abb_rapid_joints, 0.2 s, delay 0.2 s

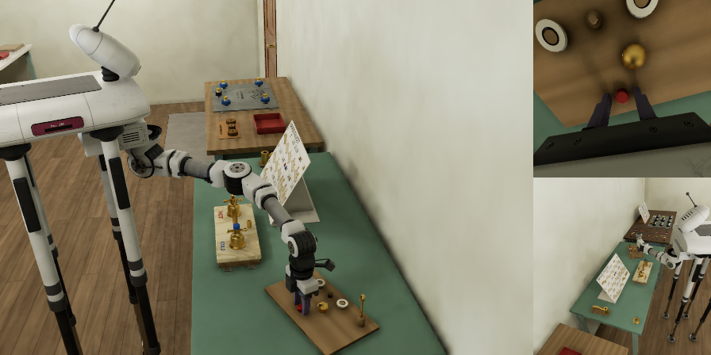R joints 45 90 100 47 83 82 89, 501 -635 26, 0 0 -100, -1 -100 0, 39. Torso joints 673. Base. Camera -46 -1555 1027, 39 79 -47, 89 -45 -3
MoveAbsJ [44.5,89.5,100.3,46.9,83.1,82.1,89.4], vmax, fine, tool0;
g_MoveTo 39.0;
Set_torso [673.0];
Set_base [0.0,0.0,0.0];

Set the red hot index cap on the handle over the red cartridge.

g_MoveTo 11.0;
Set_base [0.2,0.1,0.0];
